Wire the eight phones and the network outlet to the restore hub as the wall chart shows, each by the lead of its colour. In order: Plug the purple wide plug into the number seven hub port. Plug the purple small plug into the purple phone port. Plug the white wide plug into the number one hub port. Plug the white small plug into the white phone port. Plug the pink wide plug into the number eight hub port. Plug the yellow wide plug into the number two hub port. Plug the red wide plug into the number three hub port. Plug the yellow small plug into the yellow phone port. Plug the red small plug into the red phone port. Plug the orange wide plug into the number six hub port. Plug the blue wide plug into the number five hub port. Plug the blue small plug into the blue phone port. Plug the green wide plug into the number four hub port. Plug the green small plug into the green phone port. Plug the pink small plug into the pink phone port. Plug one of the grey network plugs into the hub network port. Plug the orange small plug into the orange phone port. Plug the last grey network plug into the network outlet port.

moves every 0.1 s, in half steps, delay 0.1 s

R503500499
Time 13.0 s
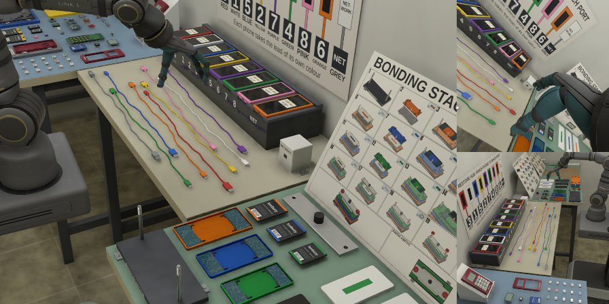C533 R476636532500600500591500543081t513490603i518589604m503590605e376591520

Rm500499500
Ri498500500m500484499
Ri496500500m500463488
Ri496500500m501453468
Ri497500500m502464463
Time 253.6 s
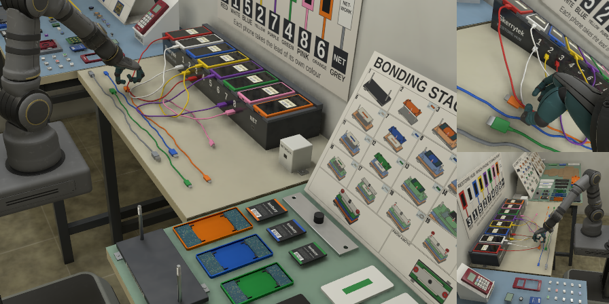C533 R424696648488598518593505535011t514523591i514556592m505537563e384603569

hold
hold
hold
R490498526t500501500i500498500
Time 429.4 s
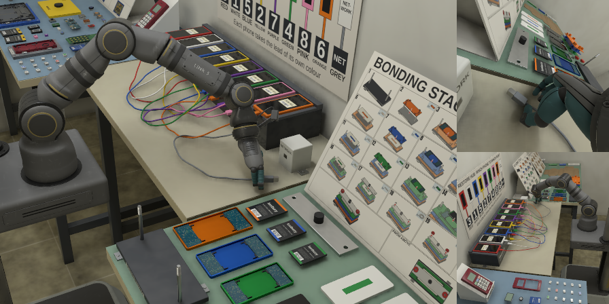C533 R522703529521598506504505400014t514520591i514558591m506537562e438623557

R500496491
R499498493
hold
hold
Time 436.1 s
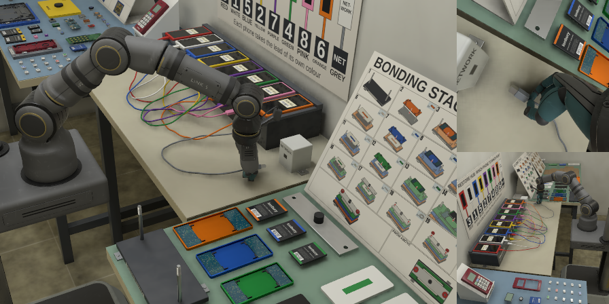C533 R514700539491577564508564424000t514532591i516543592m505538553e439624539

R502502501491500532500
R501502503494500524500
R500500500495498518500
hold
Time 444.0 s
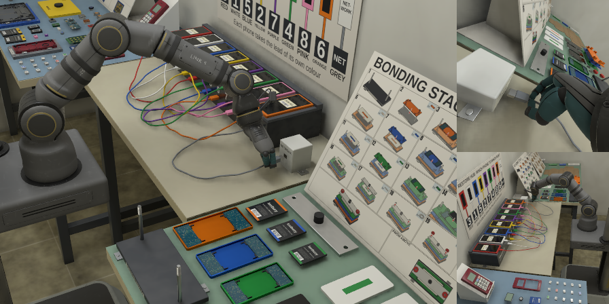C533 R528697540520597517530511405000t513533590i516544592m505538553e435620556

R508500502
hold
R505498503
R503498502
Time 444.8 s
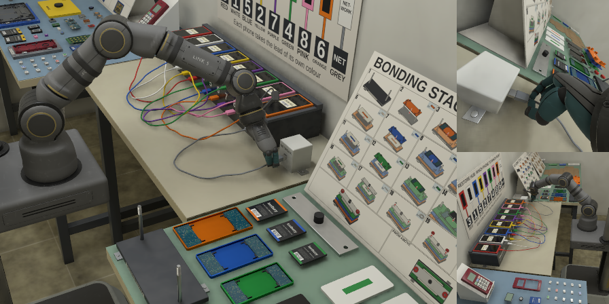C533 R529697540520597517530511405000t513533590i516544592m505538553e436621556

hold
hold
R502500501500502500500
R501498503499504502500
R500498504499508502500
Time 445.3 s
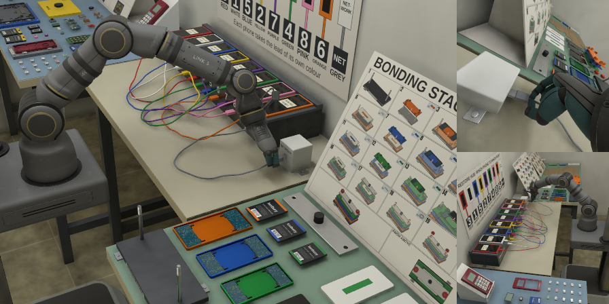C533 R529697540520597517529511405000t513533590i516544592m505538553e436621556

R502498505498510503500
R502498505498510503500
R502498505500508504500
R503498504501506503500t503510494i502490493
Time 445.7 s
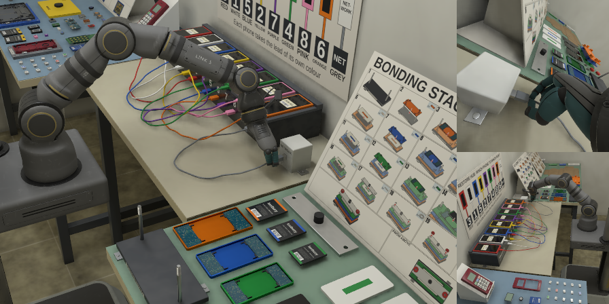C533 R529696541519597515524510403000t513533590i516544592m505538553e437623557

R503500504t503513493i502488492
R503500502500502500500t504514491i503486490
Rt504516490i503485489
Rt505518488i504483487
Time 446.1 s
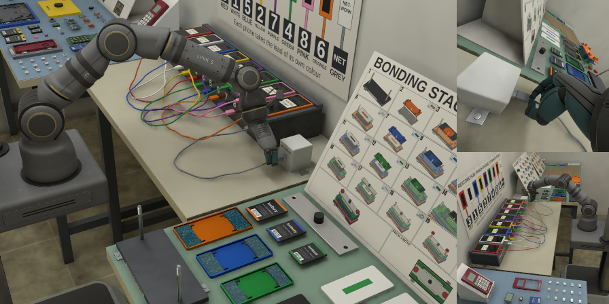C533 R529696542518597515521511403000t513533590i516544591m505538553e438624557

Rt505520487i504482486
hold
hold
R503500502500496500500t505519486
R504498505501490498500
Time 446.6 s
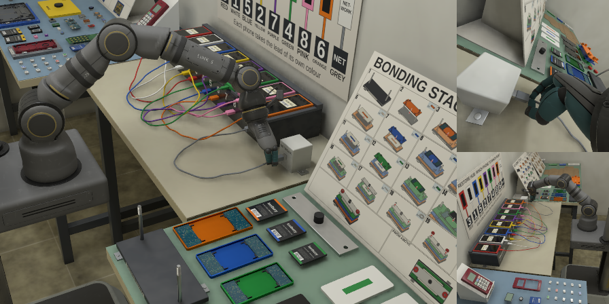C533 R529696542518597515521511403000t513533590i516544591m505538553e438624557

R504498505501486498500
R506498506501484498500
R506500506501482498500
R508498507501482498500
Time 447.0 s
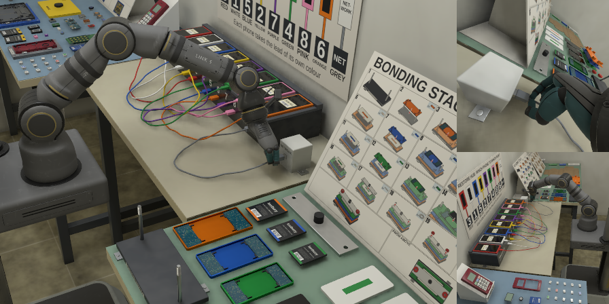C533 R530696542518597516529511405000t513533590i516544591m505538553e437623557

R510498510501484498500
R514498512500486500500
R517500514
R521500516
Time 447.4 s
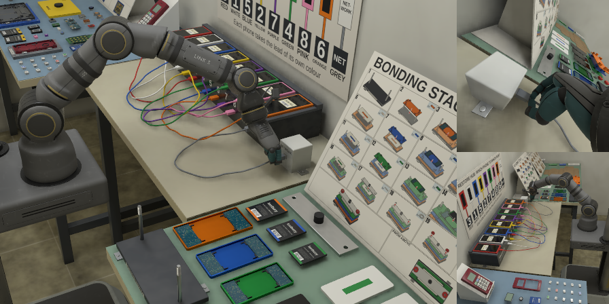C533 R531696543517597518537511408000t513533590i516544591m505538553e437622556

R523500517
R524500518501498498500
hold
hold
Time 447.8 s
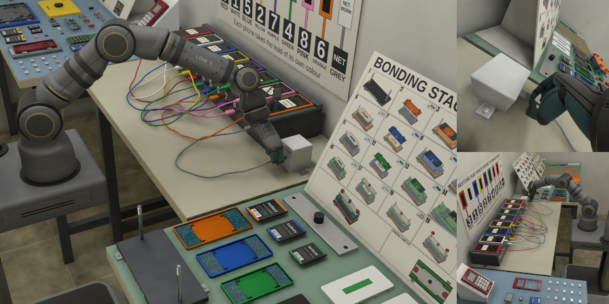C533 R532696543516597518537511408000t512534590i516544591m505538553e438623556

R512498511
R504498505
R502498501
R500498500
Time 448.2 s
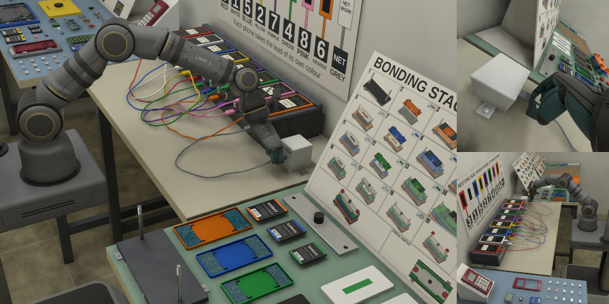C533 R532696543517597518537511408000t512534590i516544591m505538553e438623556

hold
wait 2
Rt506517488i504484487
R502498501t504507495i502494494m500499504
Rt503494500i499507499m500499505
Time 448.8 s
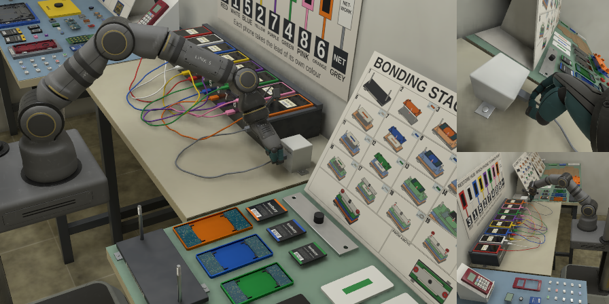C533 R531696543517597518538511408000t512534590i516544591m505538553e437622556

R502498501t502489501i498511500m500498507
Rt500489502i495512501m500500506
Rt500492501
Rt500497500i498503500
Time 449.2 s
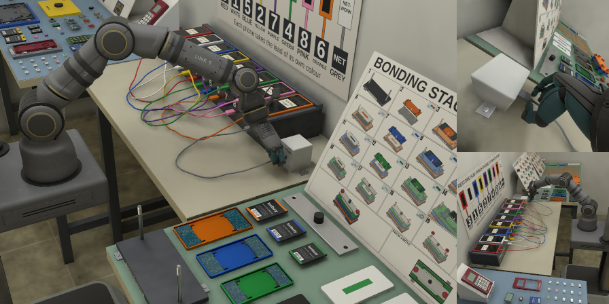C533 R532696543517597518538511408009t514524591i515555592m505536561e437622556

Ri499500500
Rt500501500i500499500
hold
R493490496
R484474491
R465454481
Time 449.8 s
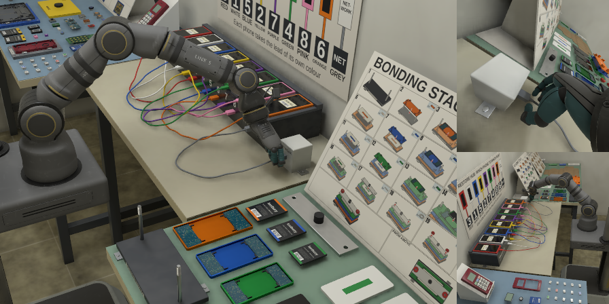C533 R531696543517597518538511408011t514523591i514556592m505537562e437622555

R446436470
R426424468498496499500
R412418474496490500500
R400420486494484499500
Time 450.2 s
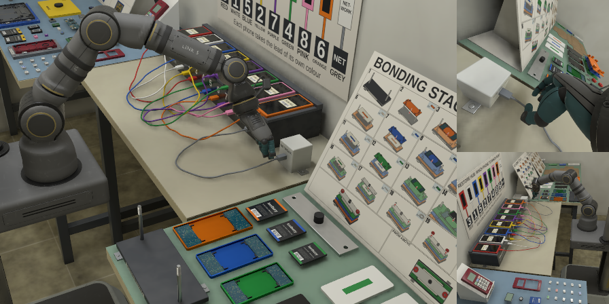C533 R523686539517597518539510408011t514523591i514556592m505537562e428614553

R392426497491478500500
R387430506489472499500
R386434512489470499500
R396440513490472497500
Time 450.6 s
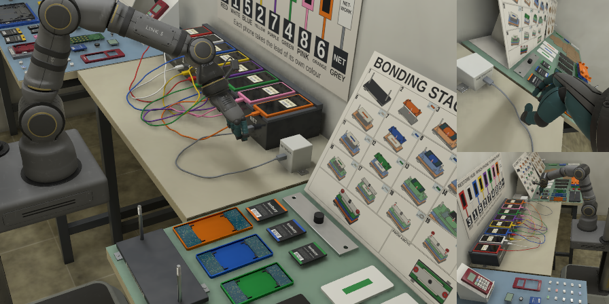C533 R506673537517597516549506413011t514523591i514556592m505537562e408604548

R416452511492476498500
R443466507494484499500
R469480503
hold
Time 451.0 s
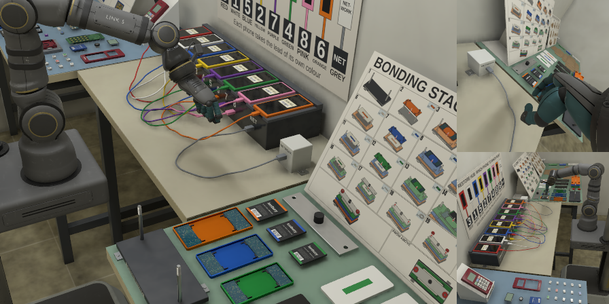C533 R490664539517598514561500421011t514523591i514556592m505537562e388602542

R497498501499498502500
R502500501
hold
hold
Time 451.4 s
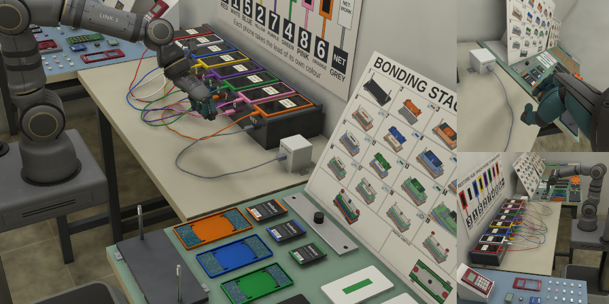C533 R488663539516598513563500422011t514523591i514556592m505537562e386602542

hold
hold
hold
hold
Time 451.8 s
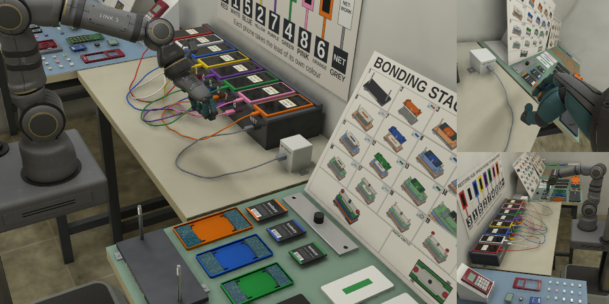C533 R488663539516598513563500422011t514523591i514556592m505537562e386602542

hold
hold
hold
hold
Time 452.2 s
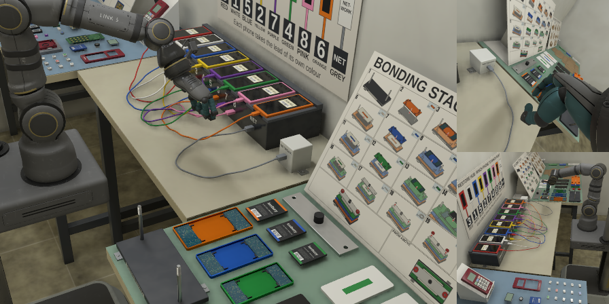C533 R488663539516598513563500422011t514523591i514556592m505537562e386602542

done
